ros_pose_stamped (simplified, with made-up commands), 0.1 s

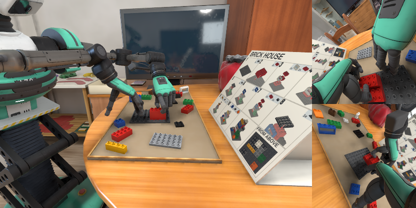R 434 149 61, -9 -11 -99, 65 74 -14, 96, tips 15 -12 123, 21 106 124, 4 106 125, -13 107 122, -28 104 102. L 551 230 49, 0 2 -100, -65 76 1, 23, tips 17 -20 106, 17 -73 108, 6 -44 74, -10 -40 66, -22 -39 60. Base. Camera 778 -288 287, -40 85 -34, 91 42 -3
right_pose: {position: {x: 0.4344, y: 0.1488, z: 0.0609}, orientation: {x: -0.352, y: -0.933, z: 0.067, w: 0.023}}
right_gripper: {position: 0.0960}
right_thumb: {thumb_x: 0.0150, thumb_y: -0.0120, thumb_z: 0.1231}
right_index: {index_x: 0.0211, index_y: 0.1056, index_z: 0.1242}
right_middle: {middle_x: 0.0040, middle_y: 0.1063, middle_z: 0.1253}
right_ring: {ring_x: -0.0125, ring_y: 0.1067, ring_z: 0.1216}
right_little: {little_x: -0.0281, little_y: 0.1044, little_z: 0.1022}
left_pose: {position: {x: 0.5506, y: 0.2297, z: 0.0485}, orientation: {x: -0.347, y: 0.938, z: 0.008, w: 0.004}}
left_gripper: {position: 0.0228}
left_thumb: {thumb_x: 0.0171, thumb_y: -0.0205, thumb_z: 0.1063}
left_index: {index_x: 0.0168, index_y: -0.0729, index_z: 0.1078}
left_middle: {middle_x: 0.0064, middle_y: -0.0437, middle_z: 0.0740}
left_ring: {ring_x: -0.0099, ring_y: -0.0404, ring_z: 0.0657}
left_little: {little_x: -0.0216, little_y: -0.0389, little_z: 0.0597}
base: {forward: 0.0000, left: 0.0000, turn_left: 0.000}

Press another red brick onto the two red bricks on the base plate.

right_pose: {position: {x: 0.4304, y: 0.1609, z: 0.0465}, orientation: {x: -0.346, y: -0.935, z: 0.067, w: 0.027}}
left_pose: {position: {x: 0.5506, y: 0.2294, z: 0.0487}, orientation: {x: -0.347, y: 0.938, z: 0.008, w: 0.003}}
left_gripper: {position: 0.0224}
left_thumb: {thumb_x: 0.0171, thumb_y: -0.0210, thumb_z: 0.1057}
left_index: {index_x: 0.0166, index_y: -0.0726, index_z: 0.1079}
left_middle: {middle_x: 0.0064, middle_y: -0.0438, middle_z: 0.0737}
left_ring: {ring_x: -0.0099, ring_y: -0.0406, ring_z: 0.0657}
left_little: {little_x: -0.0213, little_y: -0.0389, little_z: 0.0594}
